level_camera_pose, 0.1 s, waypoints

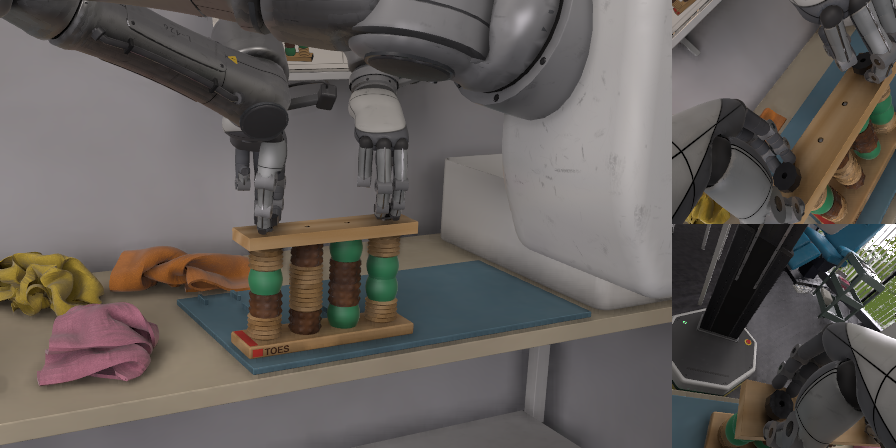R 74 305 1285, -1 100 0, 7 0 -100, 34, tips 15 26 134, 26 75 136, 6 76 135, -11 43 71. L -76 306 1203, 0 100 -1, 1 -1 -100, 34, tips 14 -26 134, 26 -76 136, 7 -76 135, -11 -43 71. Base. Camera 1288, 1 25 97, 100 -3 0
R519576571499600500507500400034t500500500i500500500m500500500r500500500 L481576551500600499501499400034t500500500i500500500m500500500r500500500 B500500500

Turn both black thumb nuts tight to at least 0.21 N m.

R518576571500600500569500428035t500499500m500500501 L481576551500600500565500424033m500501500r500500499
